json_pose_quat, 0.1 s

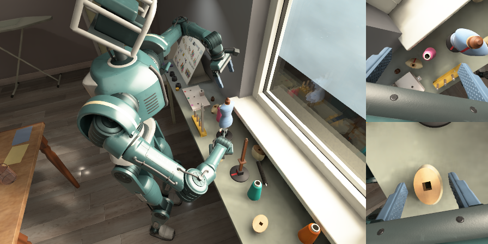R 374 82 30, -7 45 -89, 99 17 1, 67. L 374 322 335, 33 8 -94, -37 -91 -21, 108. Base. Camera 391 -597 941, -20 68 -71, 98 20 -8
{"right": {"position": [0.374, 0.082, 0.030], "rotation": [0.174, -0.627, -0.744, -0.154], "gripper": 0.067}, "left": {"position": [0.374, 0.322, 0.335], "rotation": [0.076, -0.964, 0.202, -0.155], "gripper": 0.108}, "base": [0.000, 0.000, 0.000]}

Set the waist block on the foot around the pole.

{"right": {"gripper": 0.027}}
